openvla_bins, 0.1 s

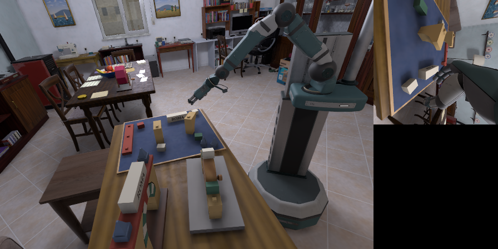R 56 -147 1114, -27 35 90, -79 46 -41, 51, tips 16 14 124, 21 79 125, 5 80 125. Base. Camera 589, -9 -84 -53

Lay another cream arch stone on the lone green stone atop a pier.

127 133 134 125 130 134 135 128 128 128 128 128 128 128 128 128 128 128 128
